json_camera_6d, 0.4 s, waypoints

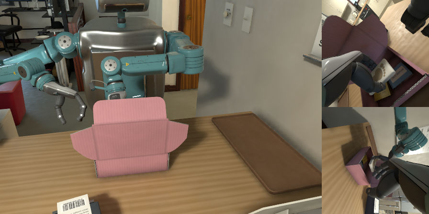R -304 41 850, 19 98 -11, 98 -19 2, 39, tips 15 20 124, 21 74 125, 4 74 125. L -135 87 853, 16 86 49, -14 -47 87, 52, tips 15 -13 124, 21 -80 125, 4 -81 125. Base. Camera 593, 1 -88 -47
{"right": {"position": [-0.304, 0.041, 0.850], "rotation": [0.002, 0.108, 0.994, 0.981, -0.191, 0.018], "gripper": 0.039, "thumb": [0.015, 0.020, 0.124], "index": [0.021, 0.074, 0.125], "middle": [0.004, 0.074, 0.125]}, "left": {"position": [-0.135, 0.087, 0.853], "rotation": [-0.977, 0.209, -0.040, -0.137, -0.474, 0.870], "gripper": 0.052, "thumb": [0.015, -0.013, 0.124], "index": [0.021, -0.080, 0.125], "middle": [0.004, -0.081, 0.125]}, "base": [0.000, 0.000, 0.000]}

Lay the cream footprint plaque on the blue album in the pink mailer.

{"right": {"position": [-0.304, 0.041, 0.850], "rotation": [0.002, 0.108, 0.994, 0.981, -0.192, 0.019], "gripper": 0.040, "thumb": [0.015, 0.020, 0.124], "index": [0.021, 0.074, 0.125], "middle": [0.004, 0.074, 0.125]}, "left": {"position": [-0.143, 0.139, 0.879], "rotation": [-0.980, 0.196, -0.034, -0.124, -0.472, 0.873], "gripper": 0.038, "thumb": [0.017, -0.040, 0.119], "index": [0.020, -0.061, 0.121], "middle": [0.004, -0.073, 0.123]}, "base": [0.000, 0.000, 0.000]}
